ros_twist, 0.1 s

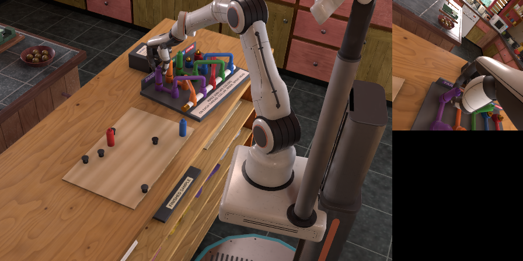R 575 -474 118, 0 -1 -100, 87 -50 0, 9, tips 16 45 177, 27 87 178, 10 63 99, -14 59 88, -30 57 80. Base. Camera 84 1125 1234, 15 -74 -65, -97 -23 5

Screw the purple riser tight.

twist: {linear: {x: 0.000, y: 0.000, z: 0.000}, angular: {x: 0.00, y: 0.00, z: 0.00}}
gripper: {position: 0.000}
thumb: {thumb_x: 0.000, thumb_y: 0.000, thumb_z: 0.000}
index: {index_x: 0.000, index_y: 0.000, index_z: 0.000}
middle: {middle_x: 0.000, middle_y: 0.000, middle_z: 0.000}
ring: {ring_x: 0.000, ring_y: 0.000, ring_z: 0.000}
little: {little_x: 0.000, little_y: 0.000, little_z: 0.000}
cmd_vel: {linear: {x: 0.000, y: 0.000}, angular: {z: 0.00}}
